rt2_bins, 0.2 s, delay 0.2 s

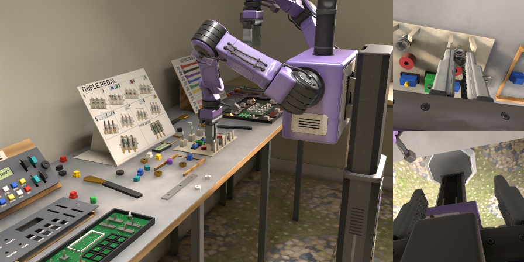R 334 -131 386, 0 0 -100, 0 -100 0, 94. L 431 18 46, 0 0 -100, 2 100 0, 15. Base. Camera -233 1546 597, 41 -86 -30, -90 -43 0

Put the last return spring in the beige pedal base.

0 128 128 128 128 128 128 0 128 128 124 128 128 128 229 128 128 128
